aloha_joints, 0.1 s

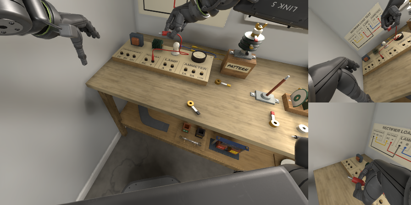R joints 120 52 -103 108 -89 52 -109, 545 -115 269, 0 51 -86, 100 0 0, 2, tips 14 28 90, 16 47 92, 6 38 53, -9 36 47, -18 35 42. L joints 145 48 -122 126 78 -52 67, 487 118 281, 23 -7 -97, -92 29 -24, 81, tips 13 10 103, 18 -89 104, 3 -90 105, -11 -90 102, -24 -88 86. Torso joints 622. Base. Camera 126 -11 482, 58 -9 -81, -15 -99 0
[2.533, 0.843, -2.134, 2.194, 1.369, -0.909, 1.162, 1.00, 0.013, 0.010, 0.103, 0.018, -0.089, 0.104, 0.003, -0.090, 0.105, -0.011, -0.090, 0.102, -0.024, -0.088, 0.086, 2.095, 0.910, -1.798, 1.887, -1.547, 0.909, -1.898, 0.02, 0.014, 0.028, 0.090, 0.016, 0.047, 0.092, 0.006, 0.038, 0.053, -0.009, 0.036, 0.047, -0.018, 0.035, 0.042, 0.622, 0.000, 0.000, 0.000]

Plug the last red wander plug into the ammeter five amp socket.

[2.533, 0.842, -2.133, 2.194, 1.369, -0.909, 1.162, 1.00, 0.013, 0.010, 0.103, 0.018, -0.089, 0.104, 0.003, -0.090, 0.105, -0.011, -0.090, 0.102, -0.024, -0.088, 0.086, 2.046, 0.928, -1.771, 1.892, -1.480, 0.841, -1.778, 0.00, 0.017, 0.048, 0.077, 0.019, 0.029, 0.078, 0.006, 0.038, 0.053, -0.009, 0.036, 0.046, -0.018, 0.035, 0.042, 0.622, 0.000, 0.000, 0.000]
